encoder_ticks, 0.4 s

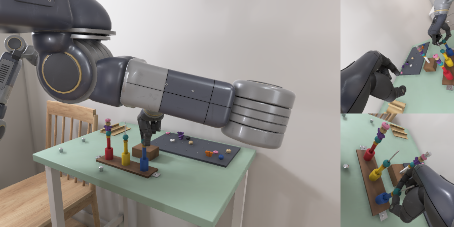R joints 70 79 -99 127 65 -52 17, 383 -135 94, 2 2 -100, 71 71 3, 5, tips 18 32 106, 18 59 108, 7 45 62, -10 43 56, -22 41 51. L joints 57 40 -29 121 86 -98 -23, 399 184 242, 25 -36 -90, -51 74 -44, 14, tips 15 -27 125, 15 -68 126, 6 -44 74, -10 -40 66, -22 -39 60. Torso joints 531. Base. Camera -215 -558 391, 84 47 -26, 49 -87 2
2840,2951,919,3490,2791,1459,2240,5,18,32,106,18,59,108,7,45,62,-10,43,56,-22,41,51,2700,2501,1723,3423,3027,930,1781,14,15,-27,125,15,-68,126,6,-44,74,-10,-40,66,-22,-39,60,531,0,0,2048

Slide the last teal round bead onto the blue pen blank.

2840,2951,920,3490,2791,1458,2241,7,18,30,106,18,61,108,7,45,62,-11,43,55,-22,41,51,2700,2501,1723,3422,3027,930,1781,14,15,-27,125,15,-67,125,6,-43,74,-10,-40,66,-21,-39,60,531,0,0,2048
